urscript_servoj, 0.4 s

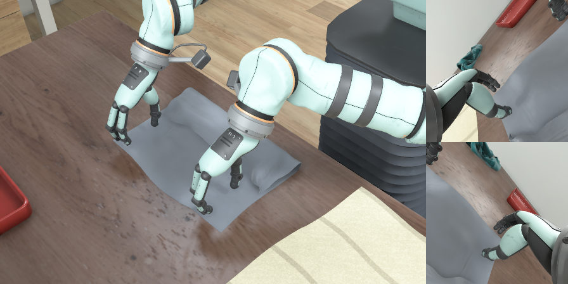R joints 78 33 -36 80 65 -102 75, 698 -111 29, 0 0 -100, 100 1 0, 46, tips 13 10 105, 18 69 105, 3 69 105. L joints 82 34 -45 79 68 -99 81, 694 87 27, 0 0 -100, -100 0 0, 46, tips 13 -10 104, 17 -69 105, 4 -69 105. Torso joints 120. Base. Camera 1014 500 629, -44 -57 -69, -75 65 -6
servoj([1.3553, 0.5757, -0.6275, 1.3924, 1.1406, -1.7755, 1.3164]) # right
rq_move(108) # right
set_thumb([0.013, 0.010, 0.105]) # right
set_index([0.018, 0.069, 0.105]) # right
set_middle([0.003, 0.069, 0.105]) # right
servoj([1.4336, 0.5962, -0.7842, 1.3859, 1.1834, -1.7248, 1.4204]) # left
rq_move(110) # left
set_thumb([0.013, -0.010, 0.104]) # left
set_index([0.017, -0.069, 0.105]) # left
set_middle([0.004, -0.069, 0.105]) # left
set_torso([0.120])
set_base([0.000, 0.000, 0.0000])

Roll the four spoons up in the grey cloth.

servoj([1.3439, 0.5681, -0.6356, 1.3778, 1.1165, -1.7441, 1.3031]) # right
rq_move(109) # right
set_thumb([0.013, 0.010, 0.104]) # right
set_middle([0.004, 0.069, 0.106]) # right
servoj([1.4194, 0.5918, -0.7899, 1.3791, 1.1623, -1.7013, 1.4115]) # left
set_thumb([0.013, -0.009, 0.104]) # left
set_index([0.018, -0.068, 0.105]) # left
